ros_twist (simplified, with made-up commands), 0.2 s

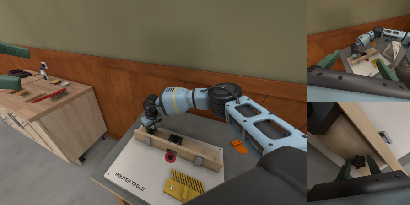R 542 -178 58, 0 0 -100, -28 96 0, 47. L 400 140 526, 25 -88 -40, -96 -17 -21, 110. Base. Camera 105 -30 593, 77 -28 -57, -34 -94 0

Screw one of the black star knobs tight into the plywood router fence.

right_twist: {linear: {x: 0.001, y: 0.000, z: -0.002}, angular: {x: 0.00, y: 0.00, z: 0.68}}
right_gripper: {position: 0.047}
left_twist: {linear: {x: 0.000, y: 0.000, z: 0.000}, angular: {x: 0.00, y: 0.00, z: 0.00}}
left_gripper: {position: 0.110}
cmd_vel: {linear: {x: 0.000, y: 0.000}, angular: {z: 0.00}}
